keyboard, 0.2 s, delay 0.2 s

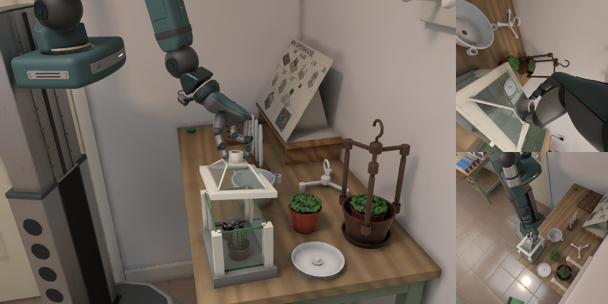R -4 394 808, 1 82 -58, 97 12 19, 15, tips 15 26 124, 15 68 125, 6 45 64. Base. Camera 652, -2 43 90, 100 5 0

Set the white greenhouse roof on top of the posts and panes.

> a2 f11 s2 k1 x15
